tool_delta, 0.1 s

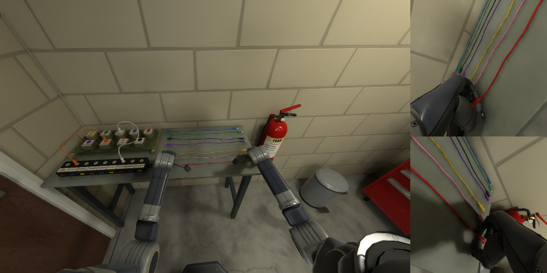R 280 628 498, 37 93 5, -5 -3 100, 1, tips 17 34 106, 19 58 107, 6 43 73, -10 40 65, -21 39 59. L -205 629 471, -36 93 9, -14 4 -99, 1, tips 17 -34 105, 19 -57 107, 7 -43 72, -10 -40 64, -21 -40 58. Base. Camera 626, 0 66 75, 100 0 0

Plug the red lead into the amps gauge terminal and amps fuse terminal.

R498500500500476500499t500503499i500497499m500500497r500500498l500500498 L498500500500476501499t501497500i501503500m500500497r500500497l501501498 B500500500
